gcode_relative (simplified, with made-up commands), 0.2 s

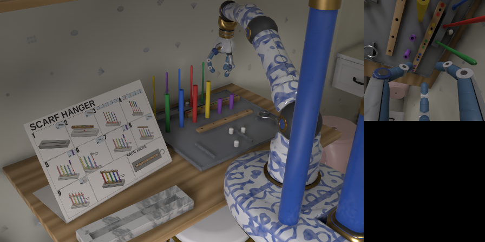R 659 -250 172, 10 0 -100, 99 -10 10, 54, tips 0 -35 147, 30 17 147, -30 17 147. Base. Camera -531 822 834, 70 -51 -49, -59 -81 0

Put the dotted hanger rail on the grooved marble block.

G91 G1 X0.4 Y-1.4 Z-9.1
